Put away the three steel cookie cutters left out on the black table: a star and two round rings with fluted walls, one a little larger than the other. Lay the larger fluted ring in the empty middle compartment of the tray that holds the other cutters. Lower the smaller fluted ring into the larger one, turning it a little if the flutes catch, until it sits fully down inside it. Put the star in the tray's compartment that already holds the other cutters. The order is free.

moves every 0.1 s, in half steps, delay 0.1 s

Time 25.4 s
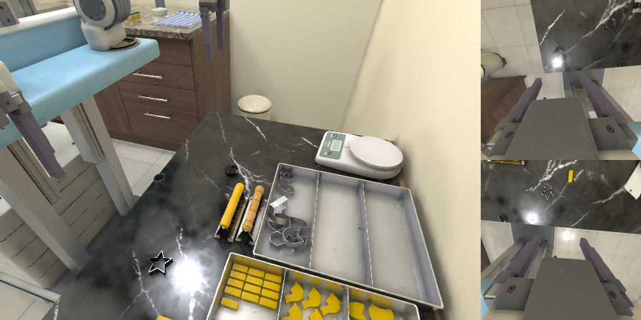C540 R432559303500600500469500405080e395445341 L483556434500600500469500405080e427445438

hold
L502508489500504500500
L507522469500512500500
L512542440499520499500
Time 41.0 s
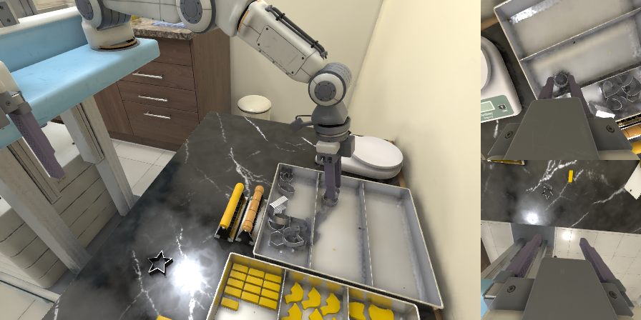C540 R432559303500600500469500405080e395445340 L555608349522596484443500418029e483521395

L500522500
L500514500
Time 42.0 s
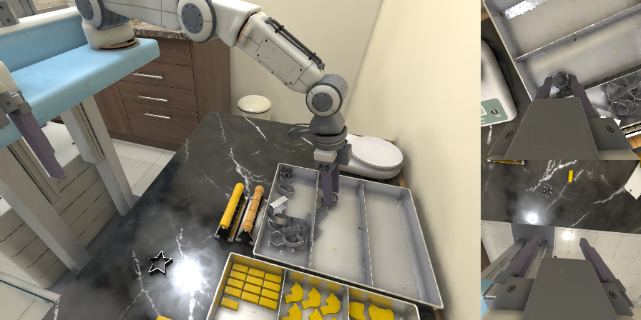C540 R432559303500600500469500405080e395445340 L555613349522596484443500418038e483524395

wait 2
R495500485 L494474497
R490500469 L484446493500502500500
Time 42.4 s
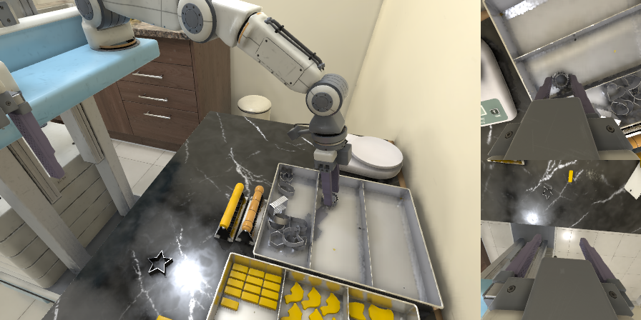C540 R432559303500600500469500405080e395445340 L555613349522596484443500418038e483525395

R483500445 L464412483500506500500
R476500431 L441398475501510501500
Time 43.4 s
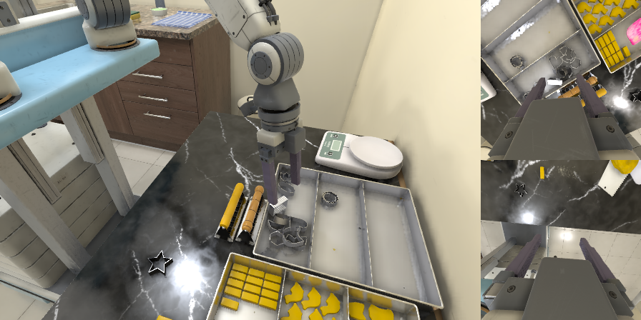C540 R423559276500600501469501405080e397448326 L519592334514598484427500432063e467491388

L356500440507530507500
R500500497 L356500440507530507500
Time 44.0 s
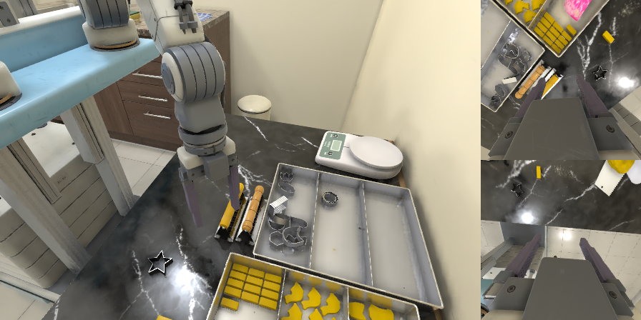C540 R423559274500600500469500405080e397449325 L486592320507599487412500452063e452485379

L371540445507530504500
L387560452507526504500
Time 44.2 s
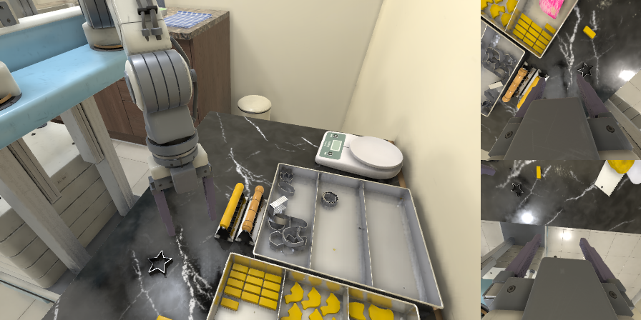C540 R423559274500600500469500405080e397449325 L475594316505599489408500460063e447486376

L411572463506520503500
L437572474503514503500
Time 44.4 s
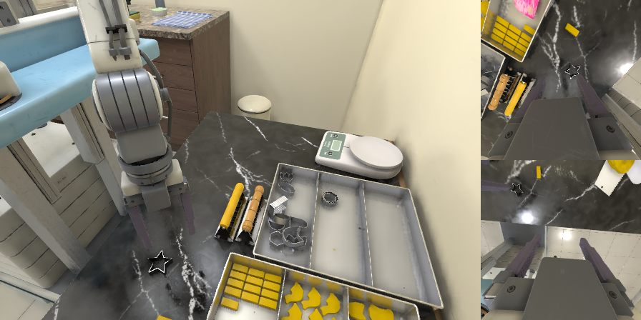C540 R423559274500600500469500405080e397449325 L467598312503600491406500467063e442488372

L463554484501508501500
hold
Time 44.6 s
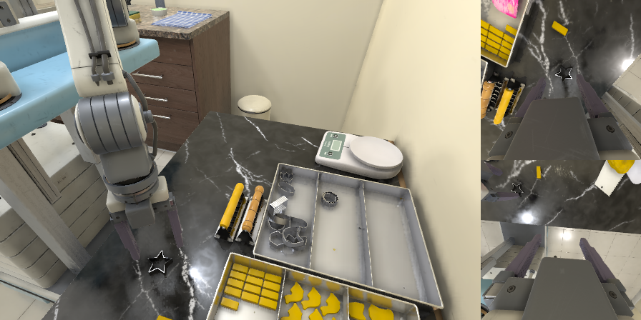C540 R423559274500600500469500405080e397449325 L462604310503600492404500470063e440493369

hold
hold
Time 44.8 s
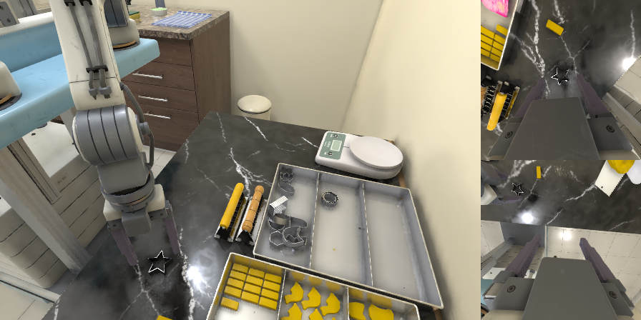C540 R423559274500600500469500405080e397449325 L460606309502600492404500471063e439495367

hold
hold
L501514501
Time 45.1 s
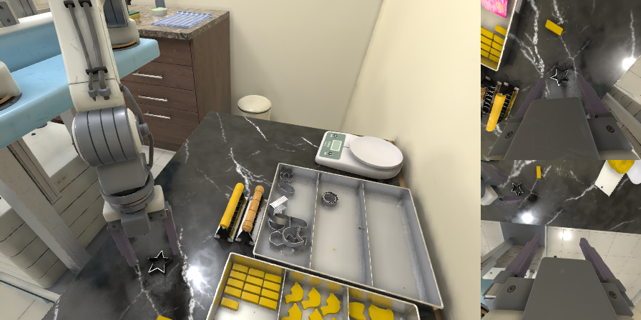C540 R423559274500600500469500405080e397449325 L460607309502600492404500471063e439496367

L504528504500498500500
L506542505500496500500
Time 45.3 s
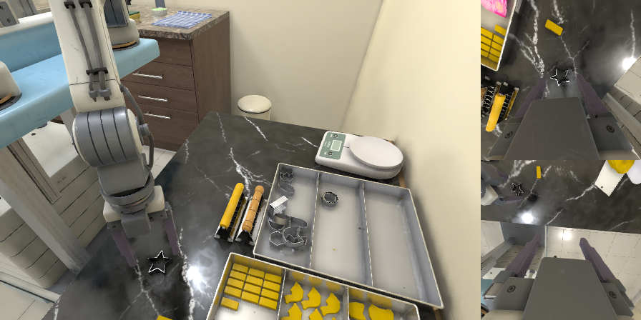C540 R423559274500600500469500405080e397449325 L460607309502600492404500471063e439496367

L506544505
L504540504500496500500
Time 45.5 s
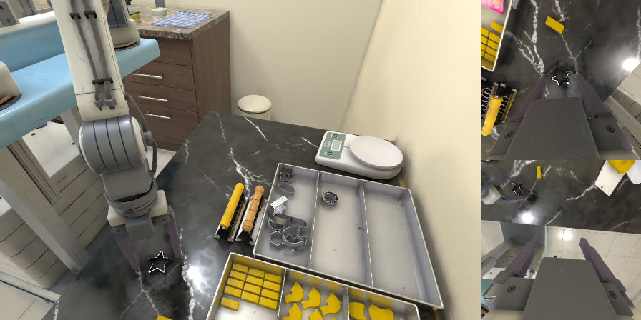C540 R423559274500600500469500405080e397449325 L461611310502600492404500470063e440498366

L503532503
L503520503
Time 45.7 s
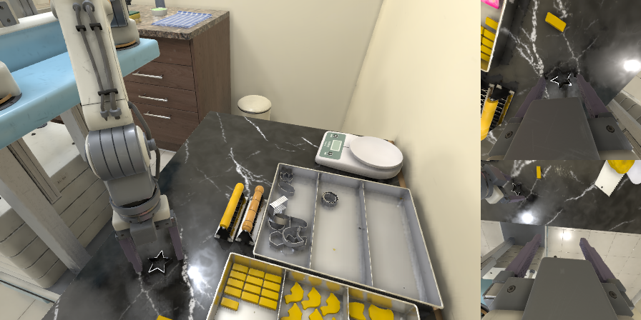C540 R423559274500600500469500405080e397449325 L461614310502600492405500470063e440500366

L501512501
hold
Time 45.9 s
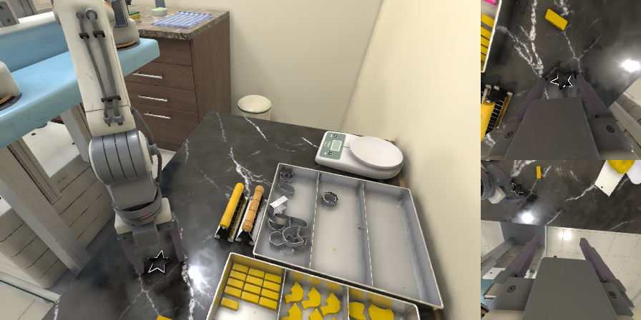C540 R423559274500600500469500405080e397449325 L461616310502600492405500469063e441502365

L500502500499500499474
hold
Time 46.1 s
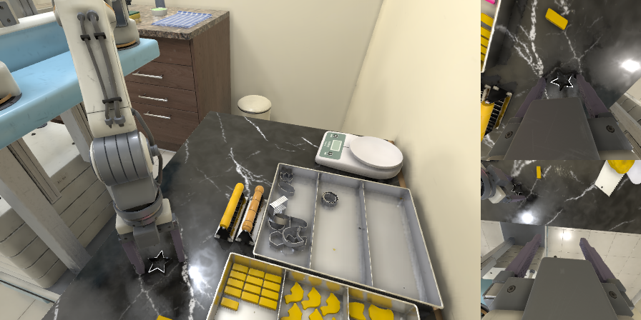C540 R423559274500600500469500405080e397449325 L461616310502600492405500469063e441502365

hold
hold
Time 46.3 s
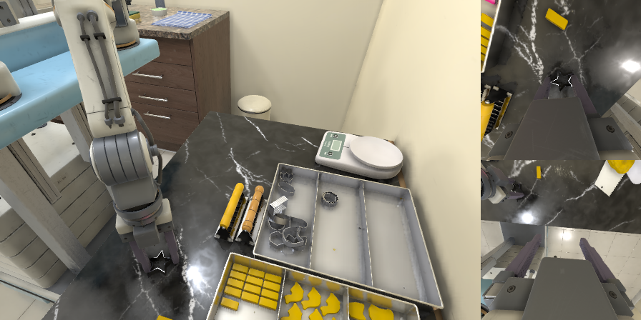C540 R423559274500600500469500405080e397449325 L461616310503600492405500469041e441502365

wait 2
L503474503
L510448507500496500500
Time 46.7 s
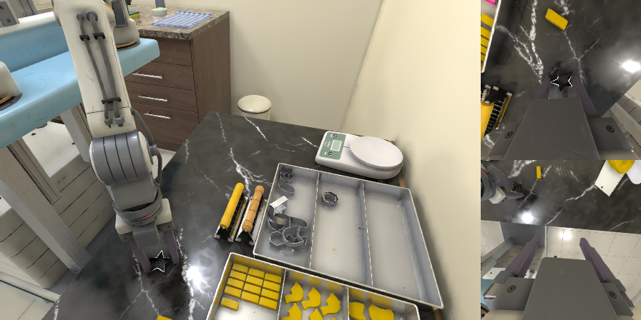C540 R423559274500600500469500405080e397449325 L461616310503600492405500469041e441502365

L524412512500492500500
L539394520501486501500
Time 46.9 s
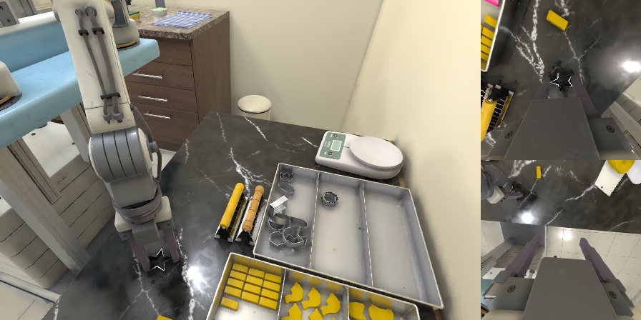C540 R423559274500600500469500405080e397449325 L462613310503600491405500469041e441500366

L562392530501478501500
L581404542501470501500
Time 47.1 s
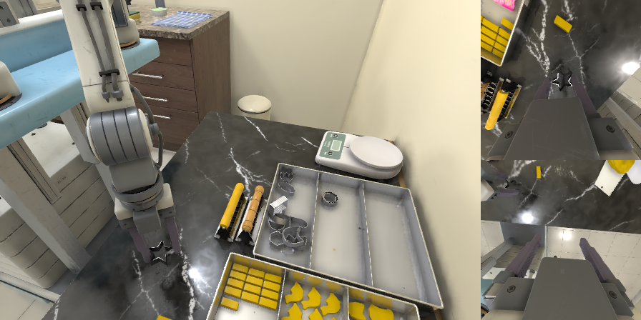C540 R423559274500600500469500405080e397449325 L464606312503600491406500466041e441494368

L602430554500462500500
L617456562500458500500
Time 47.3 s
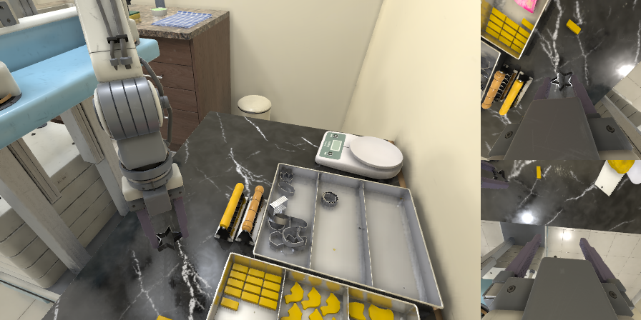C540 R423559274500600500469500405080e397449325 L470598314503600492408500460041e443489372

L627478566500456500500
L631492568500454500500
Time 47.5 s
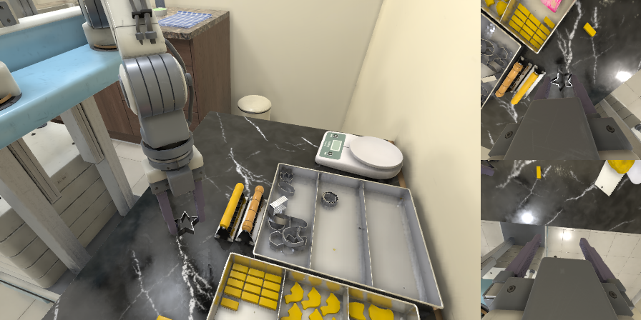C540 R423559274500600500469500405080e397449325 L478593319504600492413500450041e447486376

L631498568500454500500
L631500568501454499500
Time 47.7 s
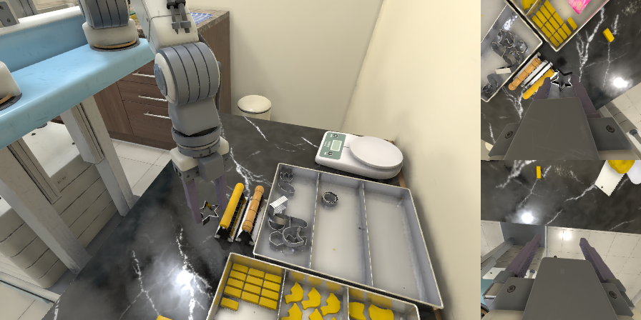C540 R423559274500600500469500405080e397449325 L488592324505600493420499440041e452486378

L631500568501454499500
L632500566501454499500
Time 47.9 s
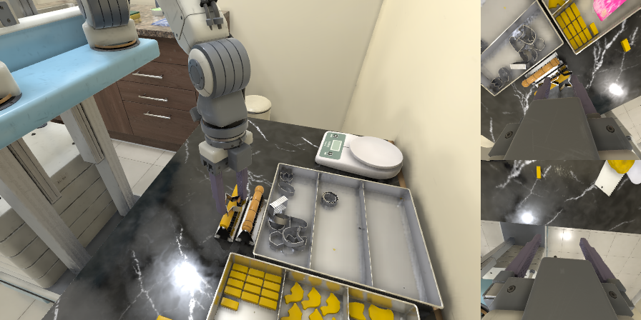C540 R423559274500600500469500405080e397449325 L498592329505600493428499431041e457488381

L631508568500456500500
L630514566500458500500
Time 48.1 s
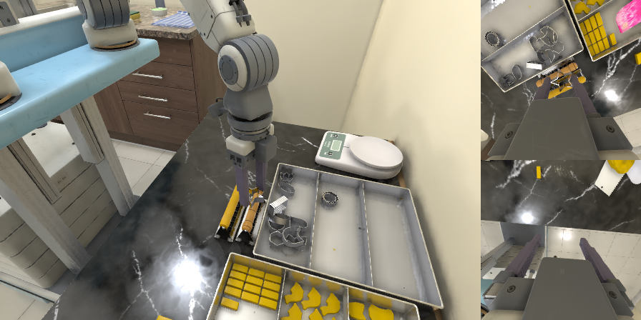C540 R423559274500600500469500405080e397449325 L508592334506600495437500422041e462490384

L621532564500462500500
L608548557500466500500
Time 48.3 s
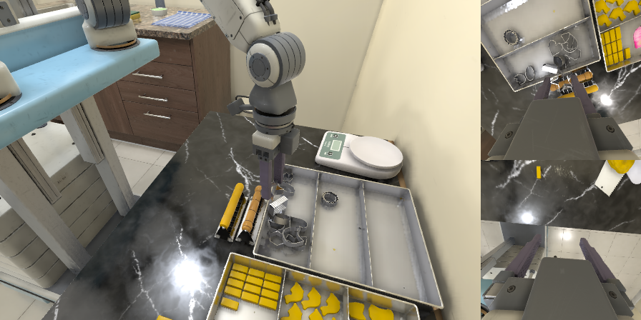C540 R423559274500600500469500405080e397449325 L519593339507600495447500415041e468494386

L585560547501474499500
L562562533500480497500
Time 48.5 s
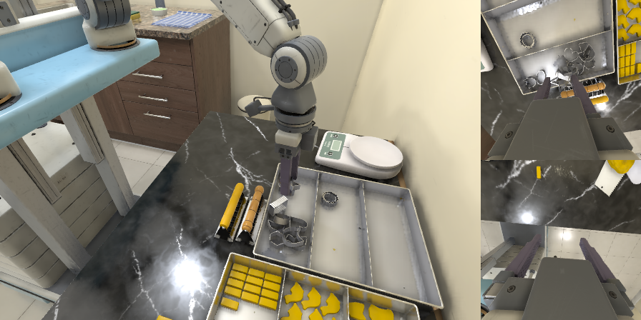C540 R423559274500600500469500405080e397449325 L528596343507600496455500411041e473500388

L537546519
L519528509
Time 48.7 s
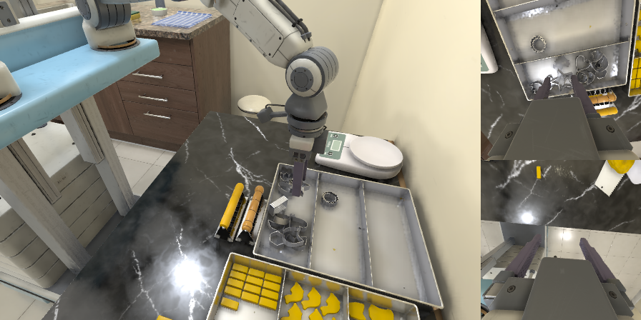C540 R423559274500600500469500405080e397449325 L533601346507600497461500408041e476507389

L507512504500498500500
hold
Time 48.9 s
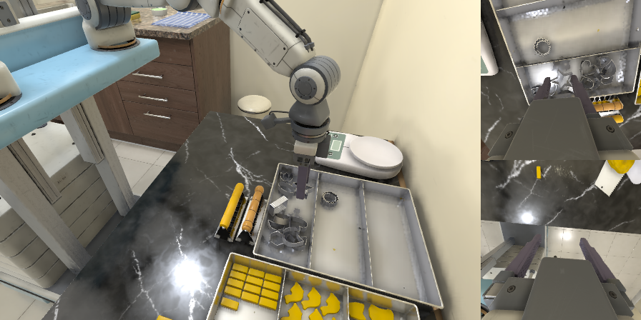C540 R423559274500600500469500405080e397449325 L536604347508600497463500407041e477510390

hold
hold
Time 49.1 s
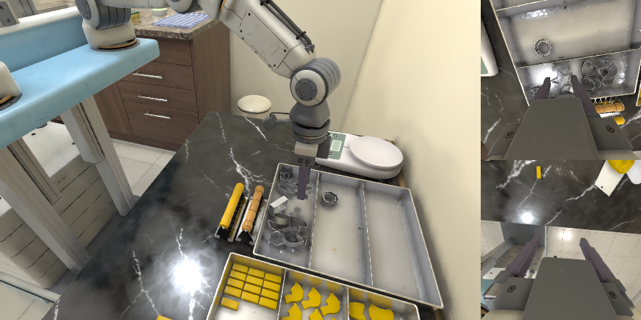C540 R423559274500600500469500405080e397449325 L536604348508600497463500407041e477511390

L499516499
L499534499
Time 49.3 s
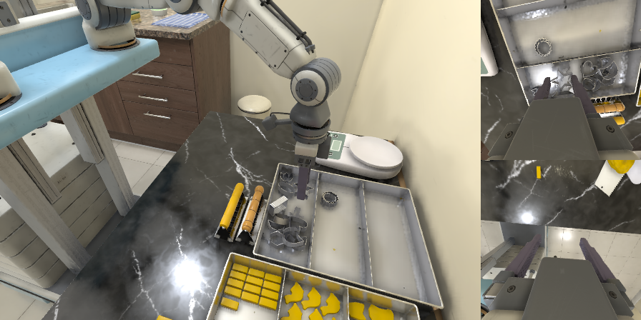C540 R423559274500600500469500405080e397449325 L536604348508600497463500407041e477511390

L499552499
L499556499
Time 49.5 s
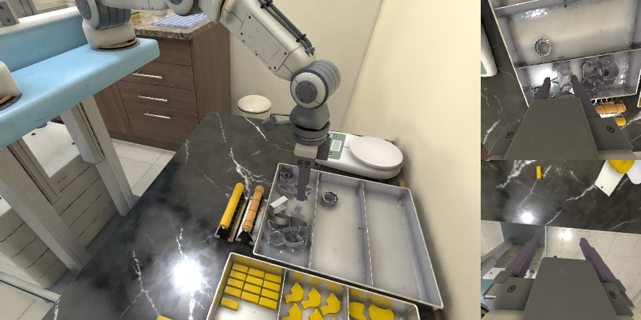C540 R423559274500600500469500405080e397449325 L536606348508600497463500407041e478512390

L499550499
L499538499
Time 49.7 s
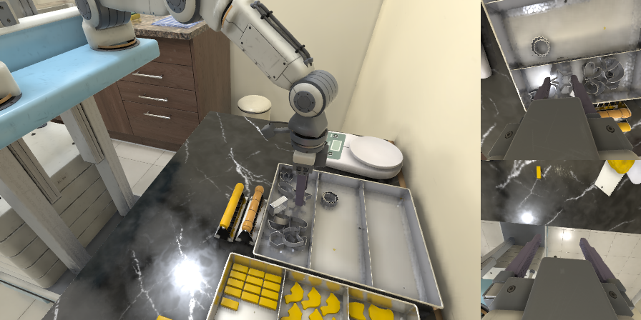C540 R423559274500600500469500405080e397449325 L536611348508600497463500407041e478516389

L499524499
L500512500500500500510
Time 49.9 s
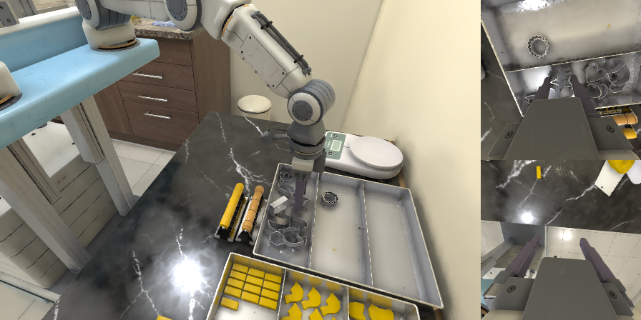C540 R423559274500600500469500405080e397449325 L535614347508600497463500407041e478518389

L500506500500500500509
hold
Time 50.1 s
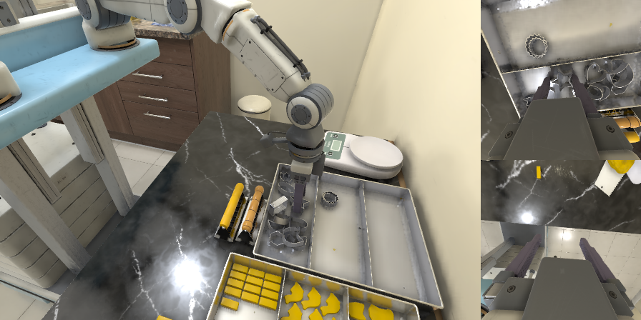C540 R423559274500600500469500405080e397449325 L535616347508600497463500407051e478519389

hold
hold
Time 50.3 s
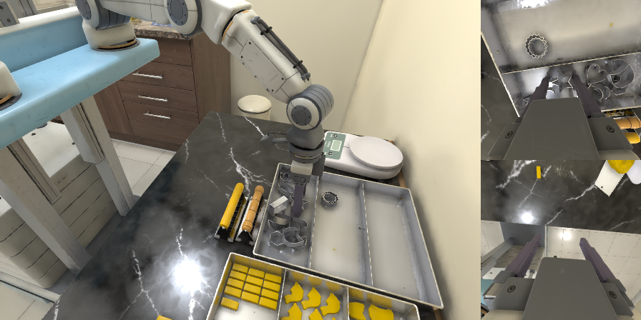C540 R423559274500600500469500405080e397449325 L535616347508600497463500407050e478520389

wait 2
L500476500
L500450500
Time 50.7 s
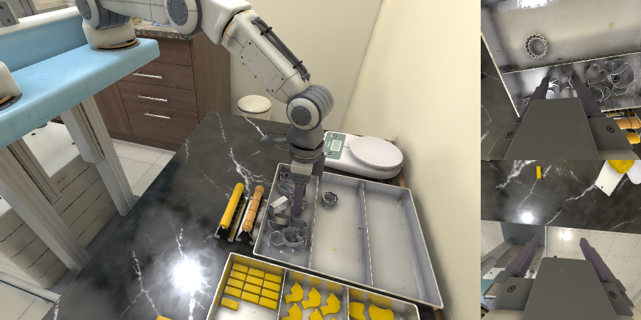C540 R423559274500600500469500405080e397449325 L535616347508600497463500407050e478520389

L499414501
L493392504500500500530
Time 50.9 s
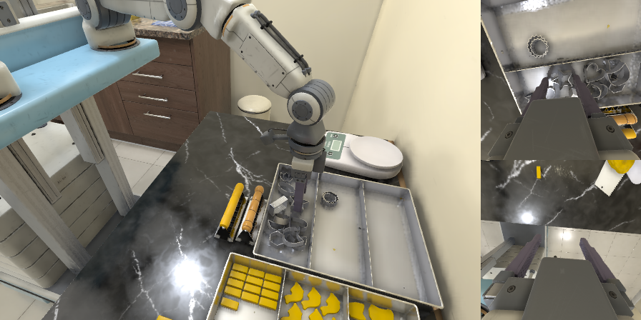C540 R423559274500600500469500405080e397449325 L536612347508600497463500407050e478518389

L479378516500500503500
L463376528502500504500
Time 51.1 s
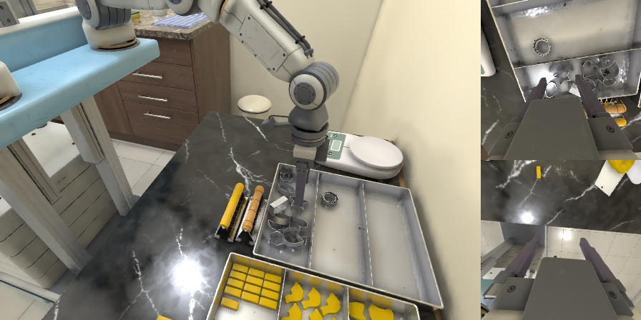C540 R423559274500600500469500405080e397449325 L535604348508600497463500407074e477511390

L441386543503500508500
L425400554505500510500
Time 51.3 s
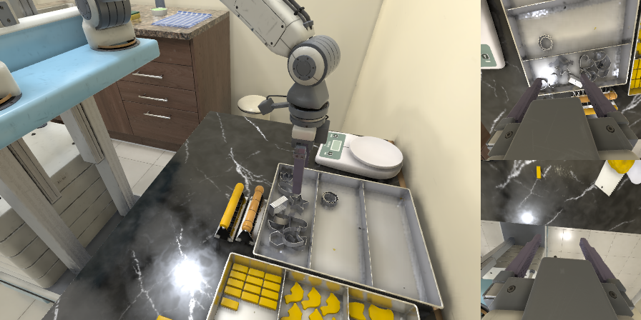C540 R423559274500600500469500405080e397449325 L532594350507600497463500407080e476502391

L416414561505500510500
L417424562505500510500
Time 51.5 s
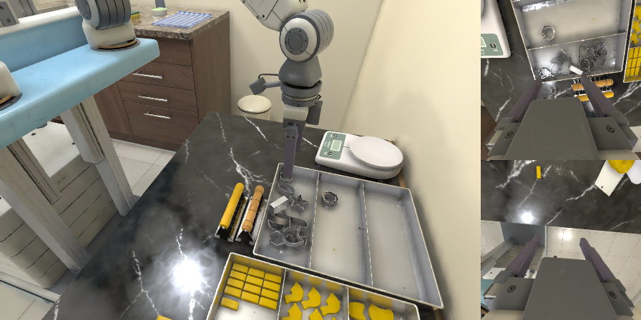C540 R423559274500600500469500405080e397449325 L527586354504600498463500407080e473491394

L426436556503500508500
L437448547
